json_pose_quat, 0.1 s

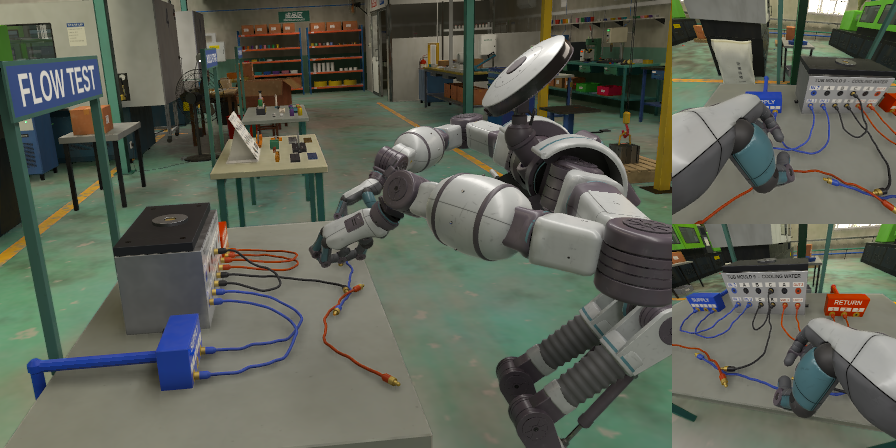R 595 -193 120, -3 55 -83, 100 4 -1, 10, tips 24 37 133, 26 80 135, 8 54 93. L 617 300 197, 18 -53 -83, -94 -33 1, 9, tips 24 -37 133, 26 -80 135, 8 -54 93. Base. Camera 516 1609 667, 8 -96 -28, -100 -6 -5
{"right": {"position": [0.595, -0.193, 0.120], "rotation": [0.210, -0.663, -0.690, -0.198], "gripper": 0.010, "thumb": [0.024, 0.037, 0.133], "index": [0.026, 0.080, 0.135], "middle": [0.008, 0.054, 0.093]}, "left": {"position": [0.617, 0.300, 0.197], "rotation": [0.174, 0.780, -0.553, 0.237], "gripper": 0.009, "thumb": [0.024, -0.037, 0.133], "index": [0.026, -0.080, 0.135], "middle": [0.008, -0.054, 0.093]}, "base": [0.000, 0.000, 0.000]}

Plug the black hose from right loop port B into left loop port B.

{"right": {"position": [0.597, -0.140, 0.103], "rotation": [0.219, -0.630, -0.721, -0.188], "index": [0.026, 0.079, 0.135]}, "left": {"position": [0.617, 0.301, 0.196]}}
